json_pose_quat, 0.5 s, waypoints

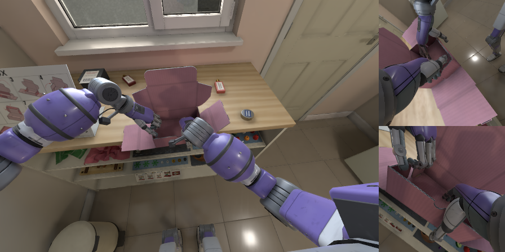R 433 -25 873, 6 1 -100, 99 15 6, 96, tips 15 -8 123, 21 106 124, 4 108 125, -13 107 121. L 459 152 918, 11 25 -96, -6 97 25, 0, tips 65 -95 79, 22 -78 103, 5 -82 110, -13 -77 104. Base. Head -6 54. Camera 108 -8 1392, 59 -6 -81, -10 -99 0
{"right": {"position": [0.433, -0.025, 0.873], "rotation": [0.019, 0.653, 0.757, 0.021], "gripper": 0.096, "thumb": [0.015, -0.008, 0.123], "index": [0.021, 0.106, 0.124], "middle": [0.004, 0.108, 0.125], "ring": [-0.013, 0.107, 0.121]}, "left": {"position": [0.459, 0.152, 0.918], "rotation": [0.059, -0.022, 0.990, 0.127], "gripper": 0.000, "thumb": [0.065, -0.095, 0.079], "index": [0.022, -0.078, 0.103], "middle": [0.005, -0.082, 0.110], "ring": [-0.013, -0.077, 0.104]}, "base": [0.000, 0.000, 0.000], "head": [-0.105, 0.945]}

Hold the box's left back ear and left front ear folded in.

{"right": {"position": [0.430, -0.026, 0.871], "rotation": [0.000, 0.653, 0.758, -0.001], "middle": [0.005, 0.103, 0.127], "ring": [-0.012, 0.107, 0.121]}, "left": {"position": [0.459, 0.156, 0.902], "rotation": [0.043, -0.020, 0.988, 0.150], "thumb": [0.064, -0.096, 0.079], "index": [0.025, -0.084, 0.108], "middle": [0.003, -0.092, 0.114], "ring": [-0.015, -0.082, 0.109]}}
